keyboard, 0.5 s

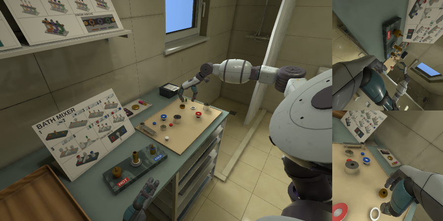R 146 618 1059, 0 100 0, -99 0 17, 51, tips 22 22 153, 34 93 155, 9 94 154. L -59 532 334, 51 -52 68, 4 -78 -63, 119, tips 21 14 152, 30 -130 154, 6 -130 154. Base. Camera 1504, -1 56 83, 100 1 0

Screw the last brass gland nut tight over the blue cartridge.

R> a29 f43 w6 x1
